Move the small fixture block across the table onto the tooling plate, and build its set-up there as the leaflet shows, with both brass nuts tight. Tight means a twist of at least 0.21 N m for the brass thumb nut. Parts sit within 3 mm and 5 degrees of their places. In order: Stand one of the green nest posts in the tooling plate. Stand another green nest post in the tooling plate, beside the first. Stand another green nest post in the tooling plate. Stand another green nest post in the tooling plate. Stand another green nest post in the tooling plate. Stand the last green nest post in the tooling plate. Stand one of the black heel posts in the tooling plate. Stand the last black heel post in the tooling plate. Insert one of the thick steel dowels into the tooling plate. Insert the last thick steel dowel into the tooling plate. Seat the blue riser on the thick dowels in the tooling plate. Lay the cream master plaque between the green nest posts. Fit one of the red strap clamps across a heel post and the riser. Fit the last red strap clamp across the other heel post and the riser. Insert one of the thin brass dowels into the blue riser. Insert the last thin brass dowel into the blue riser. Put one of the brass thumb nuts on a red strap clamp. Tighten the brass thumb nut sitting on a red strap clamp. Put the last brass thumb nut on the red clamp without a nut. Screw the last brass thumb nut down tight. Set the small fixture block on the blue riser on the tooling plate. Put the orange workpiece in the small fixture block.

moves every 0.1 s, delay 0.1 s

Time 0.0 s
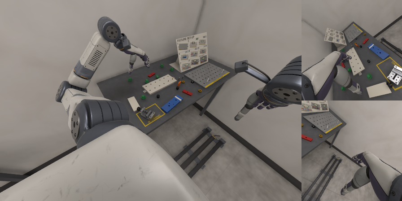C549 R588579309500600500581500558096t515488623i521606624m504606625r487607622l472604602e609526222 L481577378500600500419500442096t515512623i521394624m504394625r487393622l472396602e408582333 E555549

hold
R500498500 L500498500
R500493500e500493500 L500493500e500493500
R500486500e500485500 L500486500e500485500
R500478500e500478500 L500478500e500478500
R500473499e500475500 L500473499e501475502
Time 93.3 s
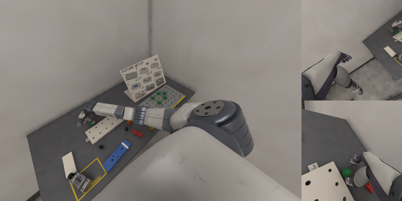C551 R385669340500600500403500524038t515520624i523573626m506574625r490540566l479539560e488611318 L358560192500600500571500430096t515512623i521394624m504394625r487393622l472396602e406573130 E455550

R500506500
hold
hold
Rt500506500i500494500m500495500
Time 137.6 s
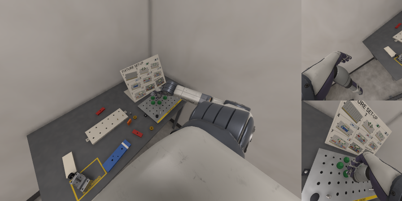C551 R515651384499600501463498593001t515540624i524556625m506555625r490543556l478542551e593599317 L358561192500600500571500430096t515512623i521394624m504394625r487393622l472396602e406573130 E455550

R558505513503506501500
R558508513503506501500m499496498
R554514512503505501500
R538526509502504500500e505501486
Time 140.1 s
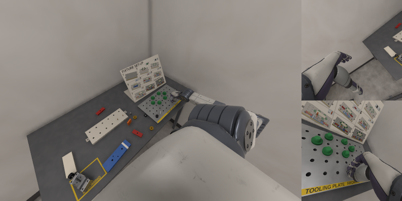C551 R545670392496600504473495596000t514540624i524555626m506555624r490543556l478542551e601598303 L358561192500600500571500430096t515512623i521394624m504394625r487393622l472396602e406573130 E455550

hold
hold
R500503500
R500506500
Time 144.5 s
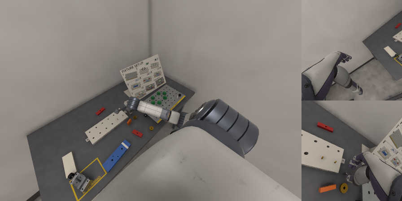C551 R456667363500600500449500586022t515528625i524565625m506565625r490540566l479539560e548626318 L358560192500600500571500430096t515512623i521394624m504394625r487393622l472396602e406573130 E455550

hold
hold
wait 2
R501504500
R501509500500499500500
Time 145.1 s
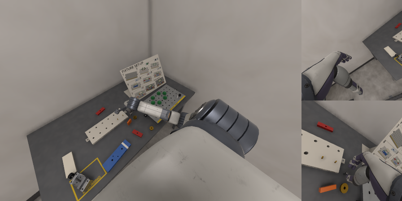C551 R456667363500600500449500586022t515528625i524565625m506565625r490540566l479539560e548626318 L358560192500600500571500430096t515512623i521394624m504394625r487393622l472396602e406573130 E455550

R501513499
R500513499
R500512499
R500510500
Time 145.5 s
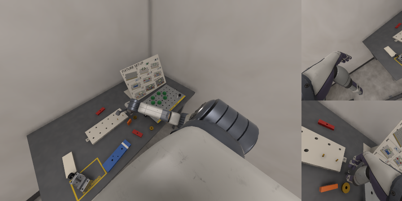C551 R456671363500600500448500585022t515528625i524565625m506565625r490540566l479539560e549626317 L358560192500600500571500430096t515512623i521394624m504394625r487393622l472396602e406573130 E455550

R500506500
hold
hold
Rt500506500i500496500m500495500
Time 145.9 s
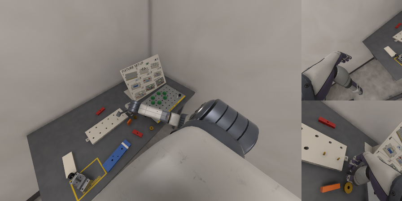C551 R456674363500600500448500585022t515528625i524565625m506565625r490540566l479539560e549627316 L358560192500600500571500430096t515512623i521394624m504394625r487393622l472396602e406573130 E455550

hold
Rt500506500i500496500m500495500
Rt500505500i500495500m500494500
Rt500505500m500495500
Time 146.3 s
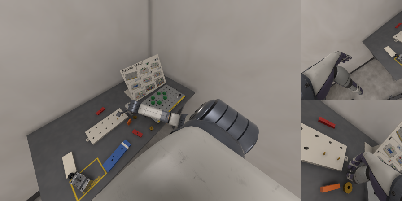C551 R456674363500600500448500585011t515534625i524561625m506560626r490540566l479539560e548627316 L358560192500600500571500430096t515512623i521394624m504394625r487393622l472396602e406573130 E455550

Rt500505500i500495500m500494500
Rt500505500i500495500m500494500
Rt500500499i500495500m500499499
Ri499495500
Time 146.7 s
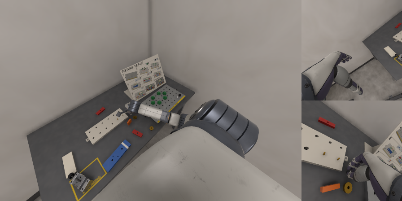C551 R456674363500600500448500585003t515537625i524556626m506555626r490540566l479539560e549627316 L358560192500600500571500430096t515512623i521394624m504394625r487393622l472396602e406573130 E455550

Rt500508498i499499499m500496498r500500499
Rt501513497i499499499m500494498r500500497l500500497
Rt501511498
Rt500509498r500500497
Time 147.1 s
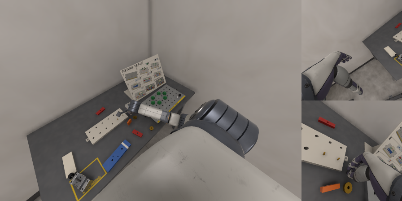C551 R456674363500600500448500585001t516539625i524555626m507555626r490540564l478539558e549627316 L358560192500600500571500430096t515512623i521394624m504394625r487393622l472396602e406573130 E455550

Rt500507498i499496499r500500497l501501498
Ri499496498l501501498
hold
Rt499508497r500501498l500500498
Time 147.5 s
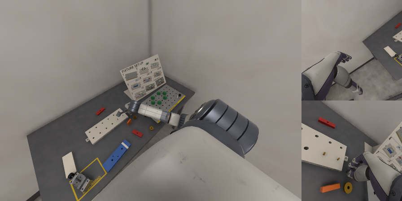C551 R456674363500600500448500585001t516539625i524555626m507555626r490540561l479540555e549627316 L358560192500600500571500430096t515512623i521394624m504394625r487393622l472396602e406573130 E455550

hold
hold
hold
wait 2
R500495500
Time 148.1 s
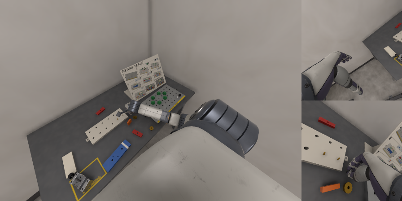C551 R456674363500600500448500585001t516539625i524555625m507554626r490541559l479540554e549627316 L358560192500600500571500430096t515512623i521394624m504394625r487393622l472396602e406573130 E455550

R500491500e502496506
R500487501e502496507
R500486500
R500484500499500500500
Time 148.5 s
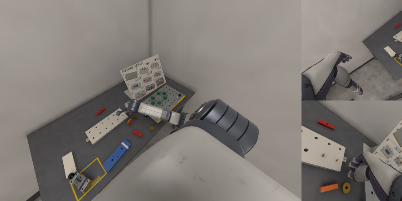C551 R456670363500600500448500585001t516539625i524555625m507554626r490541559l479540554e549626318 L358560192500600500571500430096t515512623i521394624m504394625r487393622l472396602e406573130 E455550

R501480500
R504469501
R511461502500501500500
R528465506500503500500
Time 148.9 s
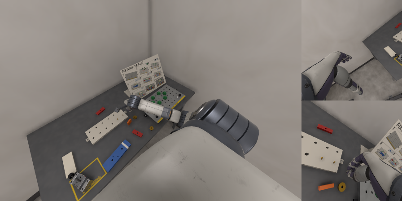C551 R457660363500600500448500585001t516539625i524555625m507554626r490541559l479540554e550624320 L358560192500600500571500430096t515512623i521394624m504394625r487393622l472396602e406573130 E455550

R546477509500505500500t498509497r500501499l500501499
R558488511500506500500
R562492512500506500500t498510497i499496499r500501498l500501498
R561495512499506500500m499494498
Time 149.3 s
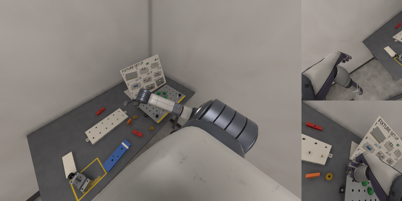C551 R472652366500600500453500588001t516539625i524555625m507555626r490542559l478541553e563620321 L358560192500600500571500430096t515512623i521394624m504394625r487393622l472396602e406573130 E455550

R561497512500506500500r499501498e554470491
R561499511500506500500
R560500511500506500500
R561502511500506499500
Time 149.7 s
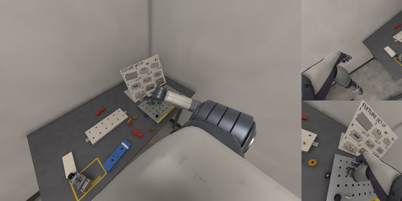C551 R499651372499600500461500592000t515540625i524555625m506554626r490543557l478541551e584609317 L358561192500600500571500430096t515512623i521394624m504394625r487393622l472396602e406573130 E455550

R561504511501506499500
R560507511501506500500
R556512510500506500500
R542525508500505500500
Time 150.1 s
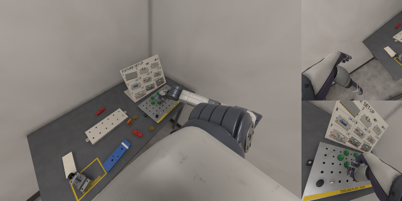C551 R522653376499600500469499595000t515540625i524555625m506554626r489543556l478541551e599599308 L358561192500600500571500430096t515512623i521394624m504394625r487393622l472396602e406573130 E455550

R524536505
R509537502
R502528501
R500516499
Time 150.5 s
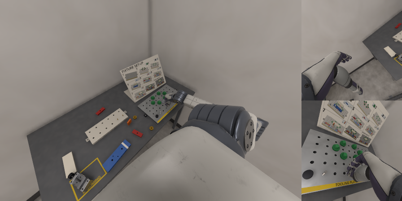C551 R531665378499600500472500596000t515540625i524555625m506554626r489543556l478541551e601600301 L358560192500600500571500430096t515512623i521394624m504394625r487393622l472396602e406573130 E455550

hold
hold
hold
hold
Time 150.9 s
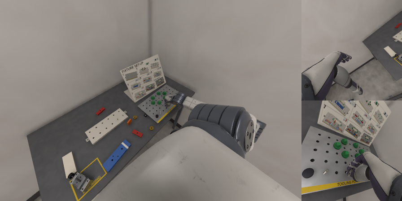C551 R531668378499600501472499596000t515540625i524555625m506554626r489543556l478541551e600602300 L358561192500600500571500430096t515512623i521394624m504394625r487393622l472396602e406573130 E455550

hold
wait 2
R500500500501500500500
R500501500503500499500
R499501500503500499500
